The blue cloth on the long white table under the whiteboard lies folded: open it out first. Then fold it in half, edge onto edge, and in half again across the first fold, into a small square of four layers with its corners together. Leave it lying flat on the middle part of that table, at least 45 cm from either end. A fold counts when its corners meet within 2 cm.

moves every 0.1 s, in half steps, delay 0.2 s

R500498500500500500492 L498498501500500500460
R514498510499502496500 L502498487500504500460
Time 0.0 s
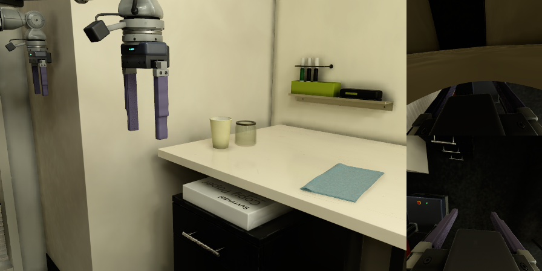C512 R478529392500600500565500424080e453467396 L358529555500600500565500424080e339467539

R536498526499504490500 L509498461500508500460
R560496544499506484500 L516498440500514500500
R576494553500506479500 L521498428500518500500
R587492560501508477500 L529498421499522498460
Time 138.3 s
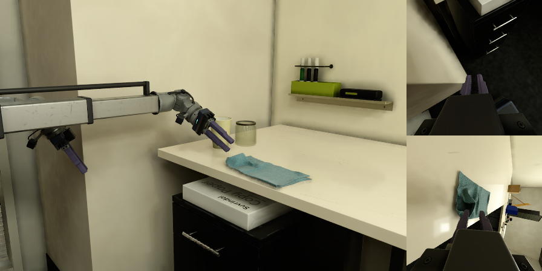C512 R522566515570551450531415457024e459534530 L405588517549586513526500403013e351534503

R492492509530484482500
R496494506531484484500
R496494506532486488500
R496496506532484490500
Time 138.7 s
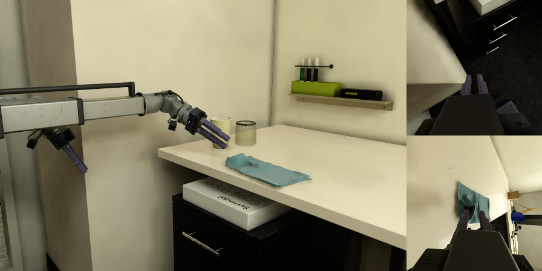C512 R521564517581549466525421444024e452534523 L405588517549586513526500403013e351534503

R497496503531484492500
R498496501532484494500
R499496503532482496500
R498498501533480498500
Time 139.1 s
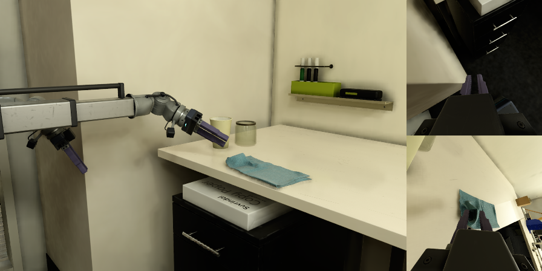C512 R520564518587548490527435429024e446534509 L405588517549586513526500403013e351534503

R499498498532480502500
R500498500531480505500
R501498502529480505500
R498498501530480507500
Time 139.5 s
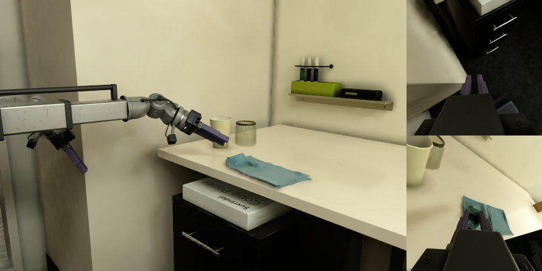C512 R520564518587548511537451421024e445534499 L405588517549586513526500403013e351534503

R498500501528478510500
R500500500527478512500
R500500500525478513500
R501498502526478515500
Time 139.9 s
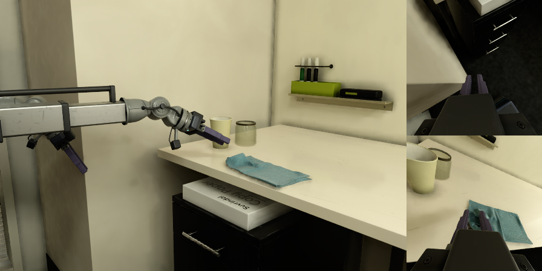C512 R520564518580548536553474419024e448534484 L405588517549586513526500403013e351534503

R499498503521478514500
R499498503517480513500
R499500503514484512500
R499500503510488511500
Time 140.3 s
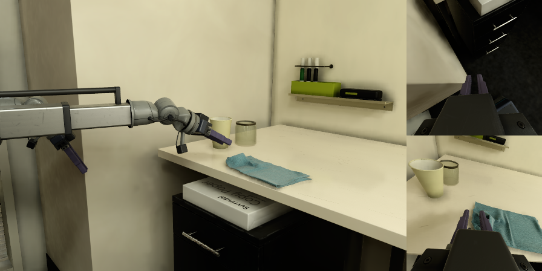C512 R520564518568549555566492426024e455534474 L405588517549586513526500403013e351534503

R498498501507490508500
hold
hold
hold
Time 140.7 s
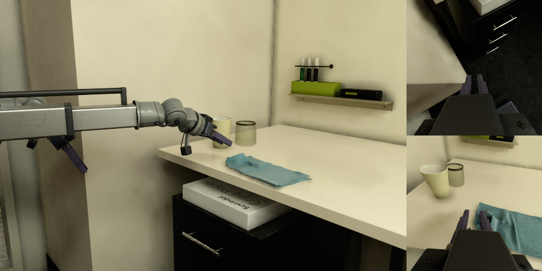C512 R520564518561549562571500430024e458534471 L405588517549586513526500403013e351534503

R508500506498492501500
R520502508498482501500
R529508512497476503500
R531512511493472504500
R529518512491470505500
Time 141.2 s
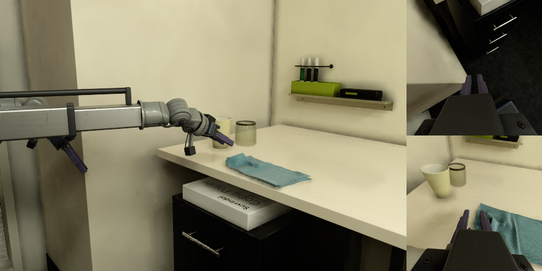C512 R522565519557550566576500435024e463534470 L405588517549586513526500403013e351534503

R526524508488468508500
R522530503484470509500
R515532501482476508500
R508530499482486508500
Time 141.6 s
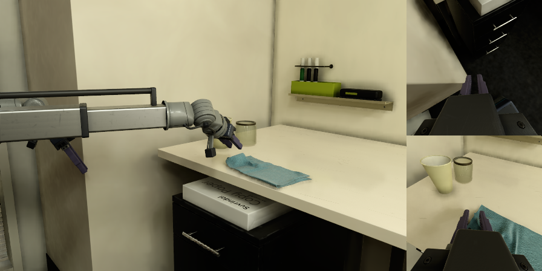C512 R529570522537558573589500455024e484534468 L405588517549586513526500403013e351534503

R502526499483494507500
R498522501487498504500
R498514501489500504500
R498506501494500502497
